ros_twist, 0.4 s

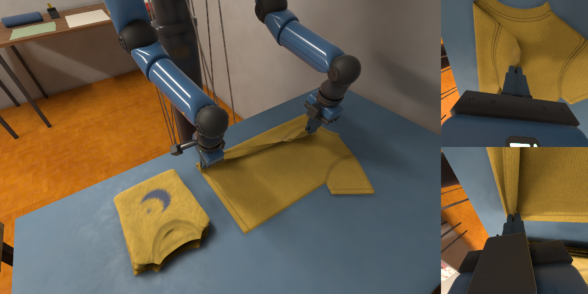R 380 -154 821, -34 0 -94, 94 1 -34, 4. L 466 199 850, -20 0 -98, 98 0 -20, 4. Base. Camera 834 -333 1362, -63 33 -70, 51 86 -5

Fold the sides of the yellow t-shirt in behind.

right_twist: {linear: {x: 0.008, y: 0.000, z: -0.016}, angular: {x: -0.01, y: 0.08, z: 0.00}}
right_gripper: {position: 0.001}
left_twist: {linear: {x: 0.023, y: 0.000, z: -0.062}, angular: {x: 0.00, y: 0.04, z: 0.02}}
left_gripper: {position: 0.001}
cmd_vel: {linear: {x: 0.000, y: 0.000}, angular: {z: 0.000}}
